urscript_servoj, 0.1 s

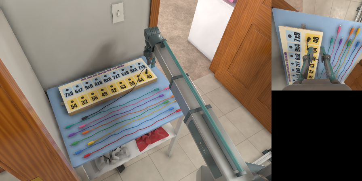R joints 59 96 151 195 -4 -94 -110, 455 -699 156, -5 -6 -100, -77 63 0, 22. Torso joints 574. Base. Camera 378 222 1030, 11 -62 -78, -98 -20 2
servoj([1.0265, 1.6695, 0.151, 0.195, -0.0682, -1.6448, -1.9177])
rq_move(198)
set_torso([0.574])
set_base([0.000, 0.000, 0.0000])

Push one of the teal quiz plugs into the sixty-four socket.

servoj([0.9588, 1.6596, 0.131, 0.176, -0.2561, -1.5983, -1.8192])
